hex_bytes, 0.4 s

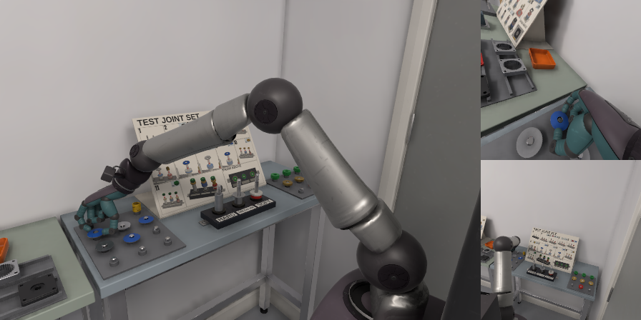R -345 426 661, -7 96 -26, -97 0 25, 20, tips 17 22 107, 17 70 108, 6 44 66, -10 41 59, -21 40 53. Base. Camera 428, 1 32 95, 100 -3 0

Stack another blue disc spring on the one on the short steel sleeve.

82A7274627EF7FE83AF2380080080080080080080080D7FA7F48097EA7FB80C7F8800800800
